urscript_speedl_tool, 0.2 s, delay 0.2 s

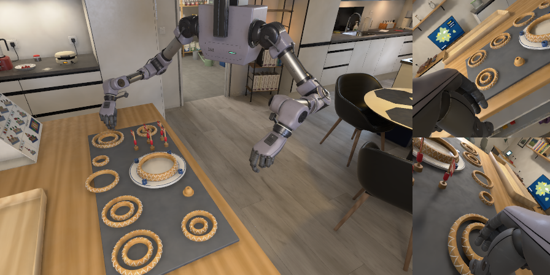R -512 664 1194, 0 100 -1, -5 -1 -100, 22, tips 15 28 124, 22 66 125, 5 66 126, -11 40 66, -27 38 60. L 200 548 695, 0 100 0, 86 0 52, 22, tips 15 -28 125, 22 -66 126, 5 -66 125, -11 -40 66, -27 -38 59. Base. Camera 1583, 0 53 85, 100 -1 0

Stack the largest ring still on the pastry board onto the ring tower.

speedl(in_tool([-0.003, 0.000, 0.000, 0.00, 0.00, 0.00]), a=5) # right
rq_move(196) # right
set_thumb([0.000, 0.000, 0.000]) # right
set_index([0.000, 0.000, 0.000]) # right
set_middle([0.000, 0.000, 0.000]) # right
set_ring([0.000, 0.000, 0.000]) # right
set_little([0.000, 0.000, 0.000]) # right
speedl(in_tool([0.000, 0.000, 0.000, 0.00, 0.00, 0.00]), a=5) # left
rq_move(194) # left
set_thumb([0.000, 0.000, 0.000]) # left
set_index([0.000, 0.000, 0.000]) # left
set_middle([0.000, 0.000, 0.000]) # left
set_ring([0.000, 0.000, 0.000]) # left
set_little([0.000, 0.000, 0.000]) # left
set_base([0.000, 0.000, 0.00])
